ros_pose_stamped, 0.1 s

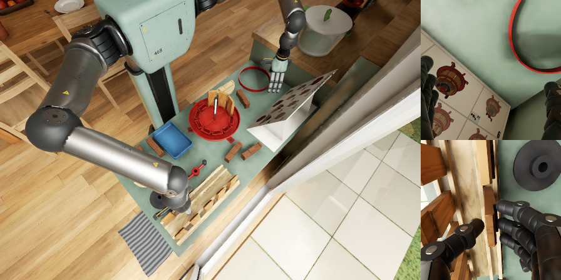R 566 -352 119, -7 0 -100, -100 1 7, 14, tips 0 -17 145, 23 15 146, 0 14 147, -23 17 146. L 425 421 135, 0 1 -100, -67 74 0, 126, tips 0 76 145, 23 -74 147, 0 -74 147, -23 -74 147. Base. Camera 722 -365 912, -31 33 -89, 70 71 2
right_pose: {position: {x: 0.5657, y: -0.3525, z: 0.1185}, orientation: {x: 0.703, y: -0.710, z: -0.023, w: 0.023}}
right_gripper: {position: 0.0139}
right_thumb: {thumb_x: 0.0000, thumb_y: -0.0172, thumb_z: 0.1448}
right_index: {index_x: 0.0230, index_y: 0.0154, index_z: 0.1465}
right_middle: {middle_x: 0.0000, middle_y: 0.0144, middle_z: 0.1467}
right_ring: {ring_x: -0.0230, ring_y: 0.0171, ring_z: 0.1463}
left_pose: {position: {x: 0.4251, y: 0.4211, z: 0.1351}, orientation: {x: -0.357, y: 0.934, z: 0.002, w: 0.003}}
left_gripper: {position: 0.1261}
left_thumb: {thumb_x: 0.0000, thumb_y: 0.0757, thumb_z: 0.1449}
left_index: {index_x: 0.0230, index_y: -0.0740, index_z: 0.1466}
left_middle: {middle_x: 0.0000, middle_y: -0.0740, middle_z: 0.1466}
left_ring: {ring_x: -0.0230, ring_y: -0.0740, ring_z: 0.1466}
base: {forward: 0.0000, left: 0.0000, turn_left: 0.000}

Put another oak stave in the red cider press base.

right_pose: {position: {x: 0.5660, y: -0.3525, z: 0.1187}, orientation: {x: 0.703, y: -0.710, z: -0.023, w: 0.023}}
right_gripper: {position: 0.0000}
right_thumb: {thumb_x: 0.0000, thumb_y: -0.0122, thumb_z: 0.1448}
right_index: {index_x: 0.0230, index_y: 0.0104, index_z: 0.1465}
right_middle: {middle_x: 0.0000, middle_y: 0.0094, middle_z: 0.1467}
right_ring: {ring_x: -0.0230, ring_y: 0.0131, ring_z: 0.1463}
left_pose: {position: {x: 0.4250, y: 0.4212, z: 0.1351}, orientation: {x: -0.357, y: 0.934, z: 0.002, w: 0.003}}
base: {forward: 0.0001, left: 0.0001, turn_left: 0.000}
